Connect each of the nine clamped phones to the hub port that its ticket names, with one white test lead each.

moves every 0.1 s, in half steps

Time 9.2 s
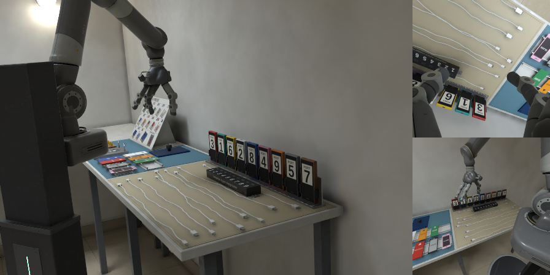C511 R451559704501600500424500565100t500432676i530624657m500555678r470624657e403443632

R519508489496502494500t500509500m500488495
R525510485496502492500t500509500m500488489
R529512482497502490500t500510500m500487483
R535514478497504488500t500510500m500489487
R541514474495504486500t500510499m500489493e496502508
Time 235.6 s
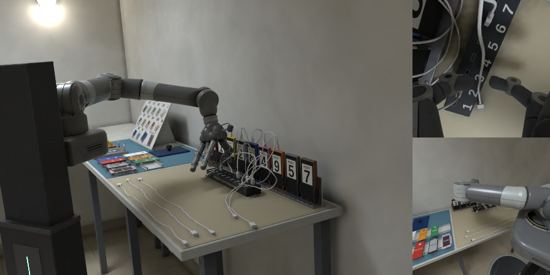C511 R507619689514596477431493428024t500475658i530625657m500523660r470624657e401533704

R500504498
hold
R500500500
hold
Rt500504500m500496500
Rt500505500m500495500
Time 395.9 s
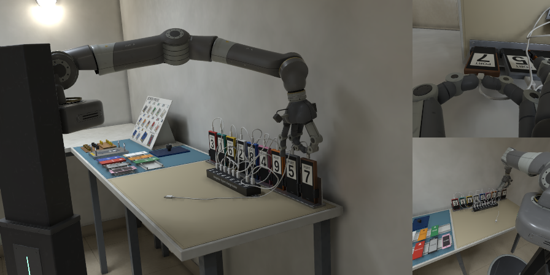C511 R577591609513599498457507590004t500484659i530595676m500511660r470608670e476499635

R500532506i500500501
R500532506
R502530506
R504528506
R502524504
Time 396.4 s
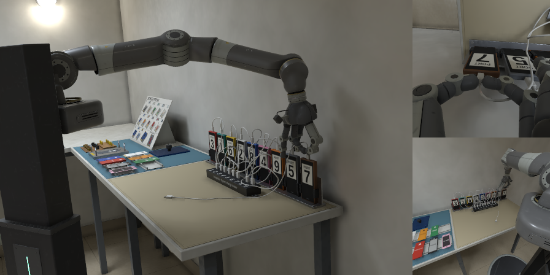C511 R578592610513599498457508590005t500484658i530595677m500512660r470609670e476500635

R500518504
R500512504
R498508504
R498506504
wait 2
R500504504t500516490i500503498m500476484r500501499
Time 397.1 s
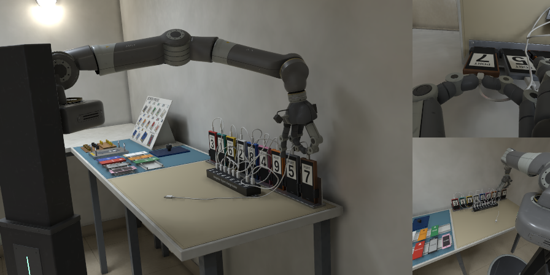C511 R578592610512599498457507590004t500484659i530595677m500511660r470608670e476499635

R500500504t500508494i500514492m500488492r500505496
R498496504t500498498i500522487m500503498r500510493
R498488504t500494500i500517490m500508500r500512491
R498476502t500494500i500516489m500510501r500511491
R498464500t500495500i500510491m500508501r500506495
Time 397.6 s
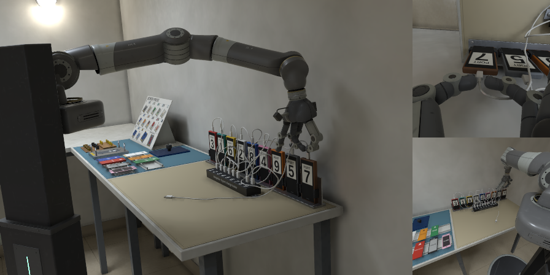C511 R577589610512599498457507590014t500480658i530616664m500517660r470616665e476497636

R498452500t500498500i500508493m500503500r500505496
R496442500r500506495
R492442498r500505496
R488450495r500505496
R488464493r500505496
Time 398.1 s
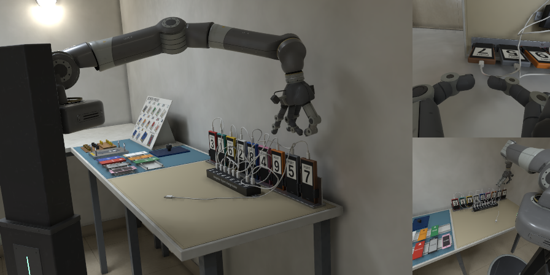C511 R576575610513599498457507590019t500478658i530624657m500520660r470620661e473488637

R488478495r500505496
R490490497
hold
R500500498r500502498
hold
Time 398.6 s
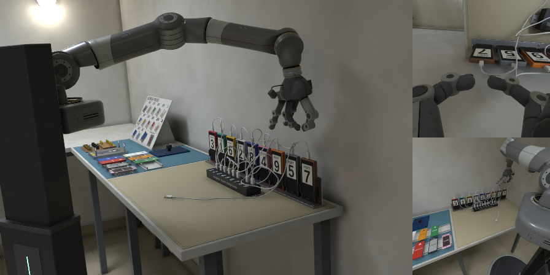C511 R574572609512599498457507590019t500478658i530624657m500520660r470623659e472485639

hold
hold
R474498501
R444496501502502502500
R413504511501508510500
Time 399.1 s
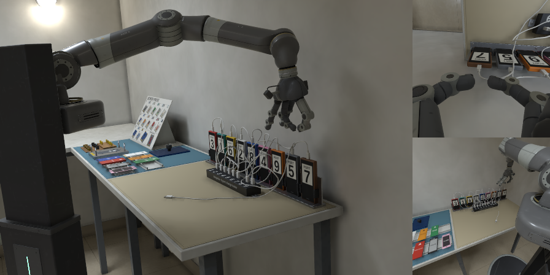C511 R568572609512599499457506590019t500478658i530624657m500520660r470623659e469481643

R395518520501514518500
R390530528505520526500
R392536532506526534500
R394540532504528538500
R398542533504528538500
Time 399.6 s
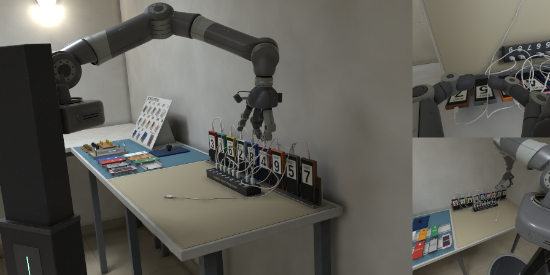C511 R539579617488599503476494597019t500478658i530624657m500520660r470623659e463476652

R398544537506530538500
R398546537506530538500
R398550535506528538500
R400552535506528538500
R402552535508530538500
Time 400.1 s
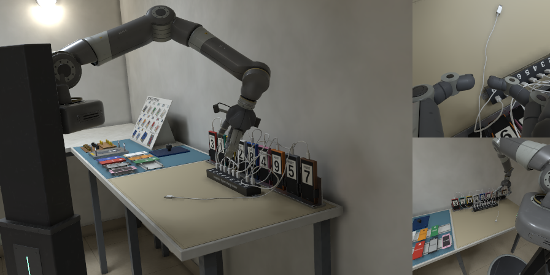C511 R510592627458589516507486599019t500478658i530624657m500520660r470623659e464478653

R402554535508528536500
R400558537506526534500
R400560539505522528500
R402562539503514518500e495530528
R404564537502506508500
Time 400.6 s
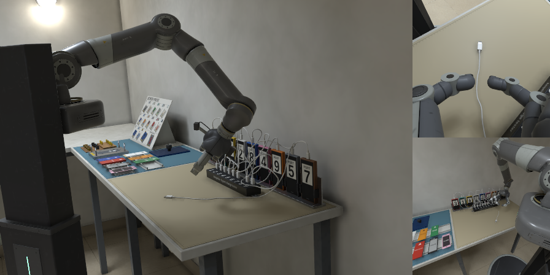C511 R485606637441575530531486594019t500478658i530624657m500520660r470623659e466486654

R420562532
R436558527
R461546516
R480534507
R492518504
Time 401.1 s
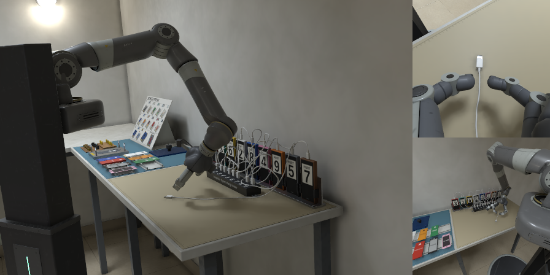C511 R468622645440574532532486594019t500478658i530624657m500520660r470623659e463493662

hold
R502500500
hold
R500500500
R494506504
R484514507
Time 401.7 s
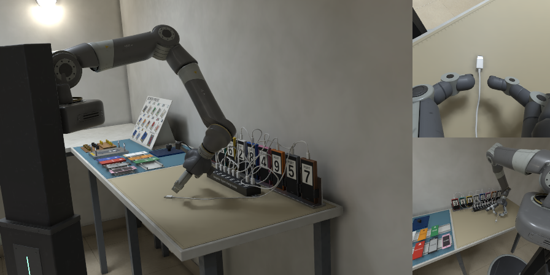C511 R467624645440574532532486594019t500478658i530624657m500520660r470623659e463494662

R471530512
R467542518
R473538515
R486526507
R494516502
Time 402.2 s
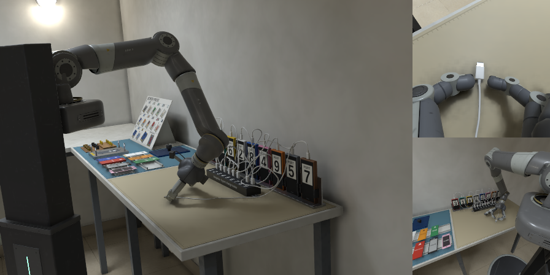C511 R460633648440574531532486594019t500478658i530624657m500520660r470623659e462499665

R498512500
R500508502
hold
hold
hold
R504502504
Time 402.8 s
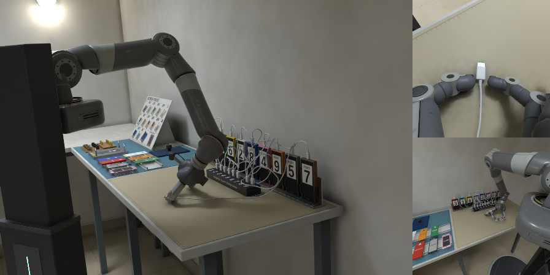C511 R460633648440574531532487594018t500478657i530624657m500520660r470623659e462501665

Rt500500501
R502504502
R502504502
hold
Rt500499502
hold
Rt500503501m500496500r500502498
Rt500504500m500495500
Rt500504500
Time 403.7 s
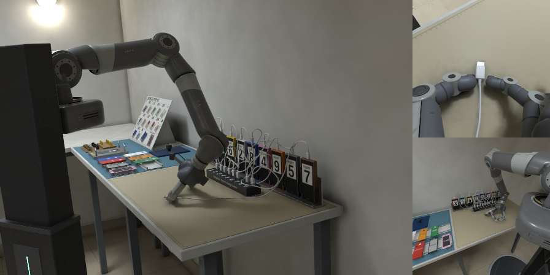C511 R460634648440574531532487594012t500481657i530624657m500516660r470622659e462501665

Rt500503500m500495500
Rt500503500m500495500
Rt500499501m500499500
Rt500502499i500498502m500493496r500501499
Rt500506496i500493506m500486491r500498502
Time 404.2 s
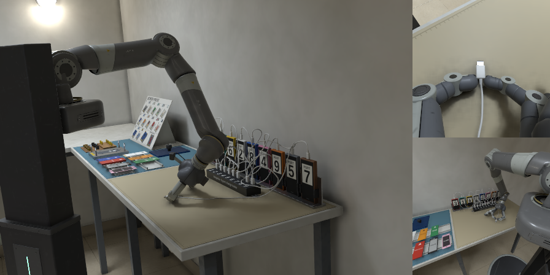C511 R461634649440574531532486594009t500482657i530624658m500514660r470621660e462501665

Rt500510494m500481488r500494505
R500498502i500492506r500491507
R500492502t500512494i500492506m500480488r500491507
R500484500i500492506r500492506
R500474500i500492505r500495504
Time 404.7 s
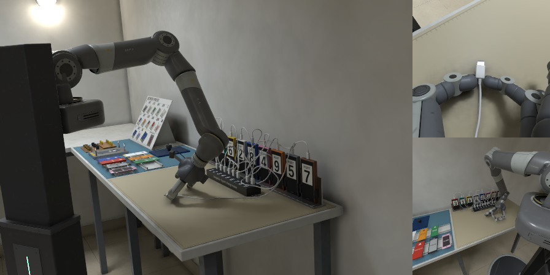C511 R461631649440574532532486594008t500482658i530611667m500513660r470610669e462499665

R500466500t500512493i500492505m500483490r500497502
R500464500t500508495i500492505m500489494r500498501
R500476500t500507496i500492505m500492496
Ri500492505r500498501
Ri500494503r500496502
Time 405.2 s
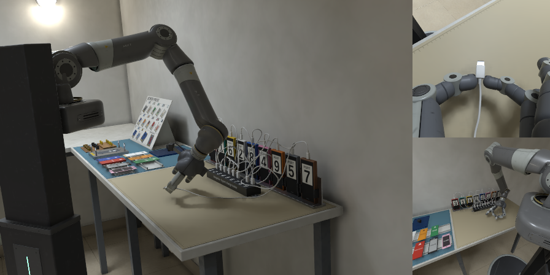C511 R461625649440574531532486594008t500482658i530600675m500513660r470607671e460493666

R500500500i500497501
R500496500m500491495r500496502e496502506
R500480500t500507496i500498500m500490495r500496502
R502460500i500497501m500490494r500496502
R510434503500500498500r500496502
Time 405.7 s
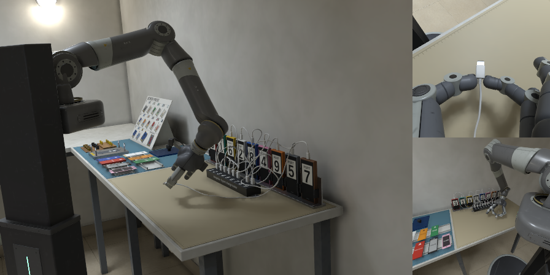C511 R461619649440574532532486594008t500482658i530595676m500513660r470600674e459490666

R518416505502502494500
R530400510505508480500t500508495m500489493r500497501
R537394512506514466500t500510494m500486492
R541406516506516460500t500507496m500490495r500497501e430390500
R543422518506518458500t500508495m500489494r500497501e430408500
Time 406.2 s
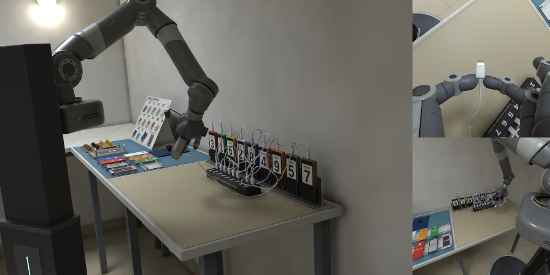C511 R471593652466585540537472589008t500482658i530595676m500513660r470596676e446462666

R549432521506518456500t500510494m500486492r500498501e428418496
R555434521504518456500t500511493m500484490e426426494
R559436523502518456500t500510494m500486492e424436496
R565436529500518454500t500508495i500499501m500489494r500499500e422444500
R568438534498518454500t500510494i500499500m500486492
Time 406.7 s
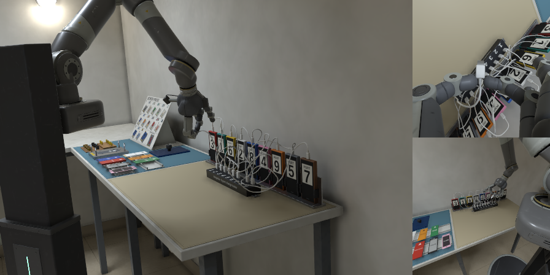C511 R489575659512589544536455582008t500482658i530594677m500513660r470594677e425443665

R570440538496518456500t500511493m500484490
R574440540494518454500t500513492m500482489r500501500
R576442544490516453500t500514491i500501500m500480487e422496532
R578442546486514453500t500515490m500478486e423516548
R578442546482510453500e427532560
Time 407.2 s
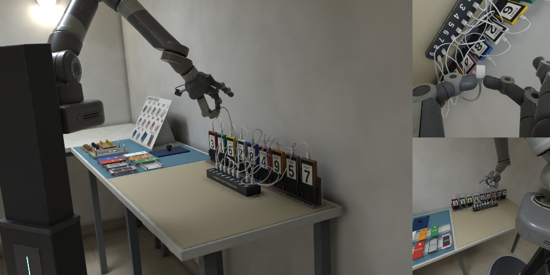C511 R510558670553578532527449581008t500482658i530594676m500513660r470595676e405438671

R572438536478504455500e432546565
R571438524474498459500e444558567
R582446502472488464500e485562559
R587466483471480472500e525568551
R558530465471472480500
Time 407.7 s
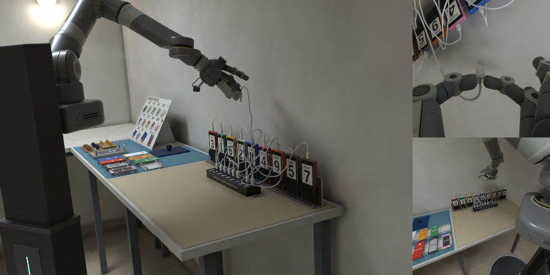C511 R532546670573565521504465594008t500482658i530594677m500513660r470595676e398452685

R516594461473466485500
R492624470475462487500e559626553
R487628479476458491500e566622538
R489630481480458495500e575610518
R489630483486462497500e576602504
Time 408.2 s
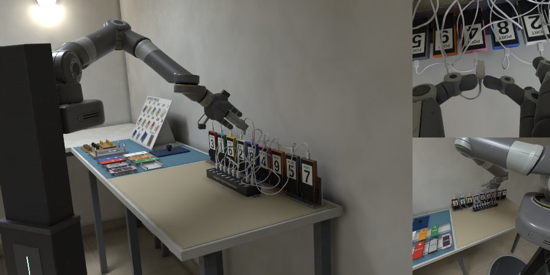C511 R530579663569564533466488593008t500482658i530594677m500513660r470595677e416482696

R487632487492472500500e564600499
R486630491496484500500e552594495
R486618493e536582494
R488598493500498502500e522570495
R492574494e512558497
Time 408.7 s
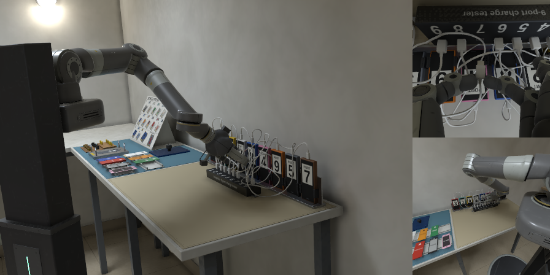C511 R527608661565565539456490589008t500482658i530594677m500513660r470595677e428507695

R494552498500500500500
R494534500t500514492r500499500
R498518500t500511494i500498501m500483490r500497501
R500508498t500508496i500497501m500488494
Ri500499500r500499500
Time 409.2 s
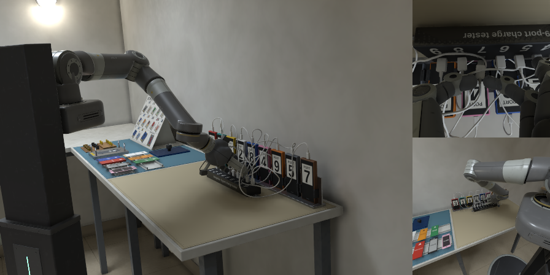C511 R527617661565565539456490589008t500482659i530592677m500513660r470592677e429513694

Rr500501500
Ri500502499r500502499
hold
R500502502496500500500
R502504502494500498500
R498504502m500489494
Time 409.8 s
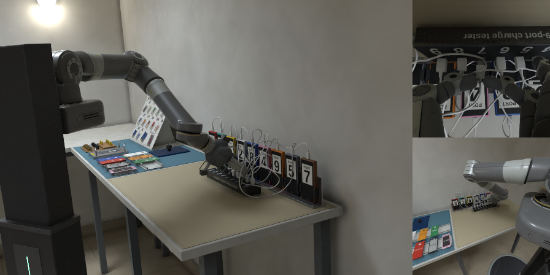C511 R527617661565566537456493590008t500482659i530594677m500513661r470594676e428514695

R494504500i500501500
R490504499
R486502499t500507496
R484500499
R486502497
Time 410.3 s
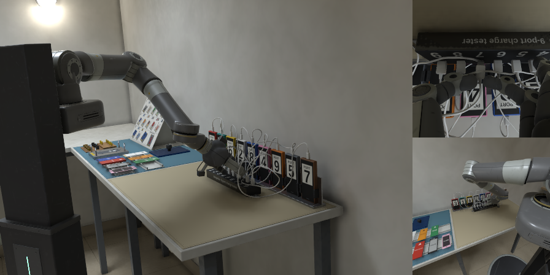C511 R524618661566566537456493590008t500482659i530595676m500513661r470594676e426514696

Rt500508496m500488494r500501500
Rt500509495m500486493
R508498500t500510494m500485491
R514498503t500512493m500483489
R516498503t500513492m500481488
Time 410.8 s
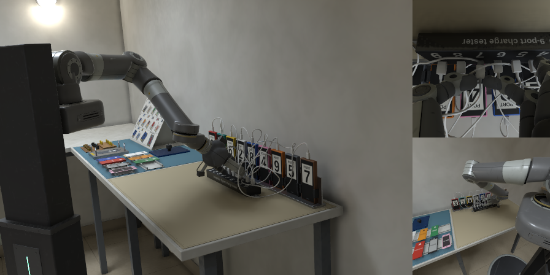C511 R524618661566566537456493590008t500482659i530595676m500513661r470594677e427514696

R516496505t500510495i500499500m500485492r500499500
Rt500507496i500498500m500489494
Ri500499500
R500500500t500508496r500501500
Ri500501500
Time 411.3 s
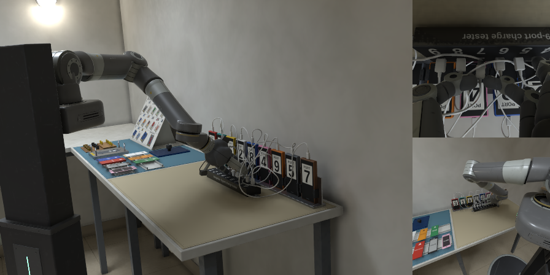C511 R526617662566566537456493590008t500482659i530593677m500513661r470594677e427514695

hold
R502498498
R502496496
R506496494
R508498494
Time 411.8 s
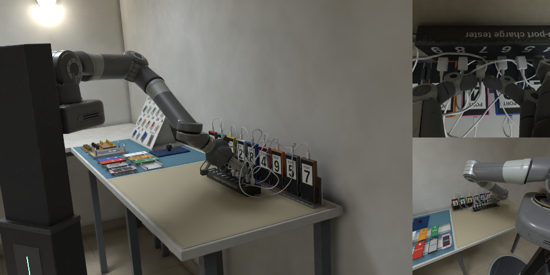C511 R527617661566566537456493590008t500482659i530594677m500513661r470594677e428514695

R510500499
R510502501
R508502500
Rt500509495m500487493
Rt500510494m500485491
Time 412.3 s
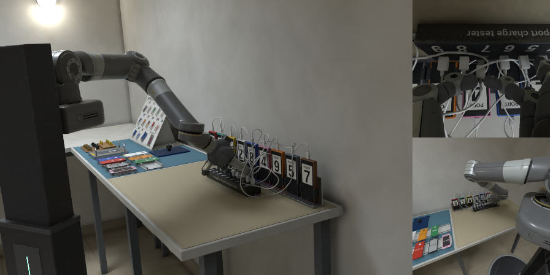C511 R528617661565566537456493589008t500483659i530595676m500514661r470594677e429514694

Rt500511494m500483490
Rt500513492m500480487
R502504500498502500500t500514491m500478486
R502508500
R500508500i500499500
R500506500
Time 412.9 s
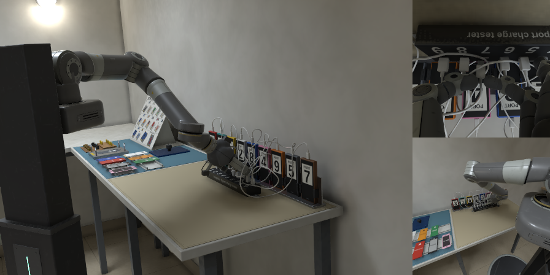C511 R528618661565566537456494590008t500483659i530595676m500514661r470594677e429515695

R496506504500502500500
R494506508
R491504510
R489502509
R490500507t500513492m500480488
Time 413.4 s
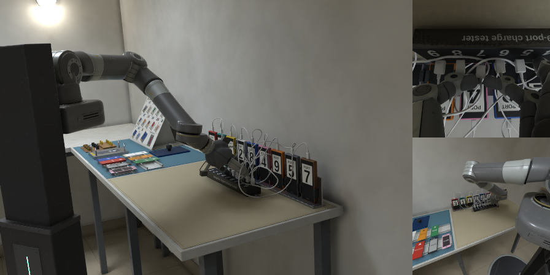C511 R526618662566566536457494590008t500483659i530594676m500514661r470594677e427515696

R490500503t500509495i500499501m500485492r500499500
R488500499t500507496m500488494
R490500495
R494500496r500501500
hold
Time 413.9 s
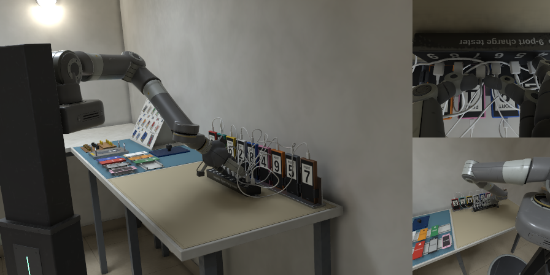C511 R524618662566566536457494590008t500483659i530594677m500514662r470594677e425514696

R506498498e498510500
R512498497e504506498
R514498497i500501499
R514496497
hold
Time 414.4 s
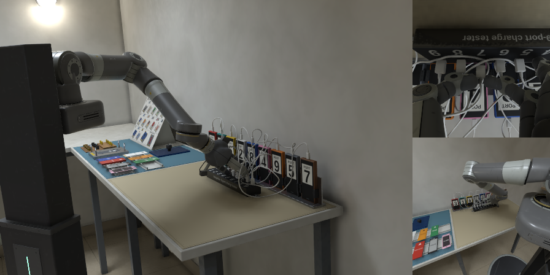C511 R526618662566566536457494590008t500483659i530594677m500514662r470594677e427515696

R502498500
hold
hold
R500502500500500498500
R498504500
R494504500
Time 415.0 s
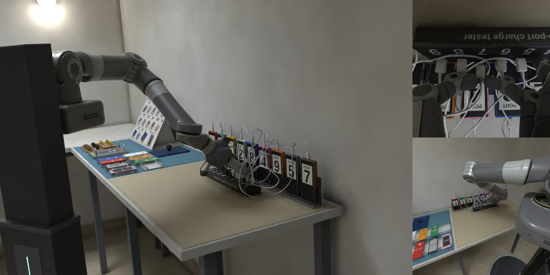C511 R527618661566566536457494590008t500483659i530594676m500514662r470594677e427515696

R490502501500498500500
R486502505
R482500505
R480500505
R482500505
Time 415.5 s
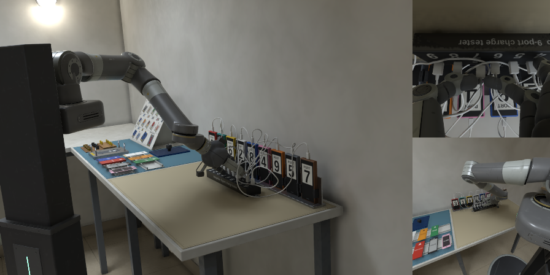C511 R523618663566565536456494590008t500483659i530594676m500514662r470594677e424515697

R484500503t500509495m500486492r500501499
R486500501t500510494m500484491
Rt500511493m500482489
R498500500t500512492m500480488
R510498499t500514491m500478486
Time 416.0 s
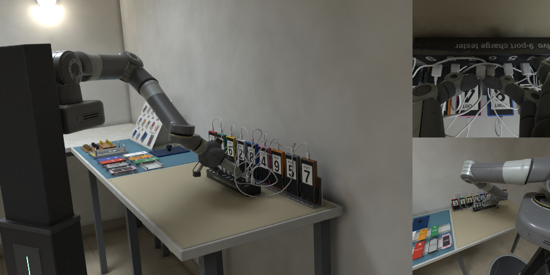C511 R520618663566566536457494590008t500483659i530594676m500514662r470591678e423514698

R522496495
R526496493
R522496493t500513492m500480487
R516496497t500509494i500499501m500485491r500499500e504506498
R508498498t500507495m500488493
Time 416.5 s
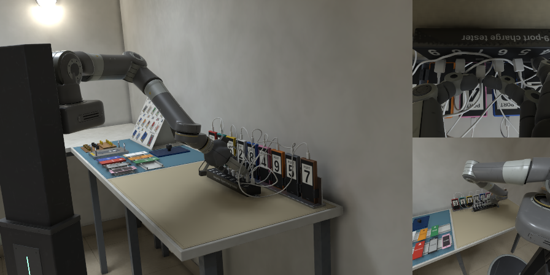C511 R526618662566566537456494590008t500483659i530594676m500514661r470594676e426515696

hold
R500500498r500501500
hold
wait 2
R502500500
R502502500
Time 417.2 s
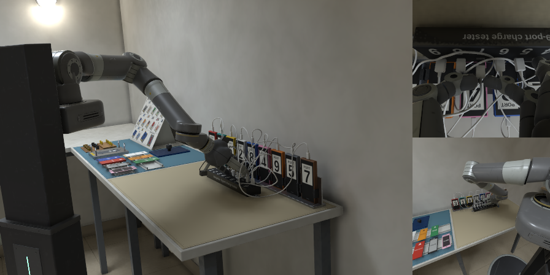C511 R526618662566566537456494590008t500483659i530593677m500514662r470594676e427515696

R500504498
R498506498502500502500
R500506498504500502500
hold
hold
